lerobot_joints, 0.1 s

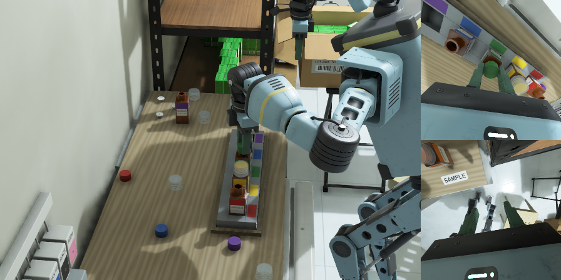R joints 139 15 -91 106 -69 89 -119, 398 -4 180, 0 0 -100, 50 -86 0, 56. L joints 113 110 -72 129 100 -99 -109, 275 499 130, 0 0 -100, -78 63 0, 31. Torso joints 387. Base. Camera -514 1706 1102, 50 -67 -55, -80 -59 -1
{"right_j1.pos": 139.2, "right_j2.pos": 15.3, "right_j3.pos": -90.9, "right_j4.pos": 106.5, "right_j5.pos": -69.2, "right_j6.pos": 88.9, "right_j7.pos": -119.4, "right_grip.pos": 51, "left_j1.pos": 112.8, "left_j2.pos": 110.3, "left_j3.pos": -71.7, "left_j4.pos": 129.2, "left_j5.pos": 99.6, "left_j6.pos": -98.8, "left_j7.pos": -109.1, "left_grip.pos": 28, "t1.pos": 387.2, "forward.pos": 0.0, "left.pos": 0.0, "turn_left.pos": 0.0}

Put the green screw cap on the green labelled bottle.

{"right_j1.pos": 139.3, "right_j2.pos": 15.2, "right_j3.pos": -90.8, "right_j4.pos": 106.4, "right_j5.pos": -69.1, "right_j6.pos": 89.0, "right_j7.pos": -119.3, "right_grip.pos": 51, "left_j1.pos": 114.5, "left_j2.pos": 110.1, "left_j3.pos": -73.1, "left_j4.pos": 128.8, "left_j5.pos": 99.6, "left_j6.pos": -99.7, "left_j7.pos": -137.3, "left_grip.pos": 23, "t1.pos": 386.6, "forward.pos": -0.2, "left.pos": 0.0, "turn_left.pos": 0.0}
